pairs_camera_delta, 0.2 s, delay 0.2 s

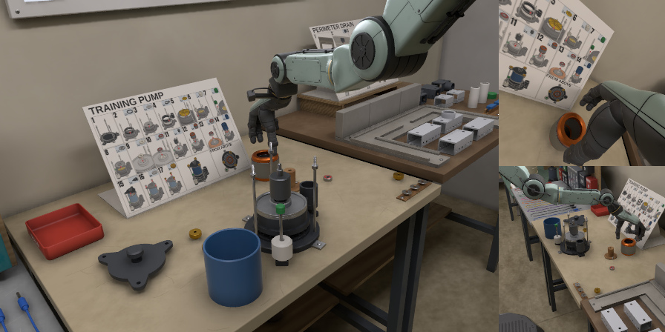R 43 -65 1161, 6 92 40, -37 -35 86, 96, tips 19 -1 148, 31 114 150, 8 114 150, -13 49 80. Base. Camera 516, -6 -91 -40

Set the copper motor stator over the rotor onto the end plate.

position x=+2 y=+32 z=+14 thumb thumb_x=+0 thumb_y=+0 thumb_z=+0 index index_x=+0 index_y=+0 index_z=+0 middle middle_x=+0 middle_y=+0 middle_z=+0 ring ring_x=+0 ring_y=+0 ring_z=+0
